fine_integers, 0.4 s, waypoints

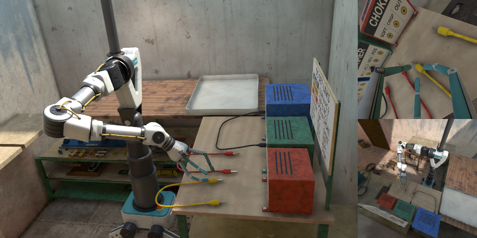R 473 -381 46, 66 14 -74, -72 -16 -68, 38, tips 0 -26 200, 22 12 199, -22 13 199. Base. Camera 723 -1508 867, -26 86 -43, 96 24 -11
47271,-38118,4562,-19444,15638,-6095,3775,0,-2553,19971,2156,1246,19912,-2191,1284,19928,0,0,0

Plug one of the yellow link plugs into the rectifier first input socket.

48593,-37855,2137,-19443,15637,-6094,3210,0,-2203,19921,1856,1096,19862,-1891,1084,19878,-2,1,0
